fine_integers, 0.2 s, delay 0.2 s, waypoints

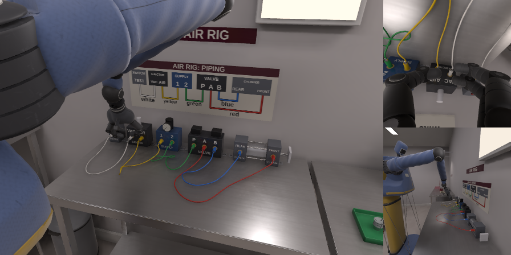R 781 5 108, 43 9 -90, -16 99 2, 23, tips 0 -23 158, 15 22 160, -15 22 160. Base. Camera -143 -530 636, 88 22 -43, 25 -97 1
78140,531,10843,-2134,26767,765,2255,0,-2321,15847,1517,2213,15970,-1517,2155,16005,0,0,0

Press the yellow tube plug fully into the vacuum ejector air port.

82899,-1670,8294,-1782,28346,3374,2336,0,-2388,15883,1517,2250,15982,-1517,2139,16000,-15,-4,-2
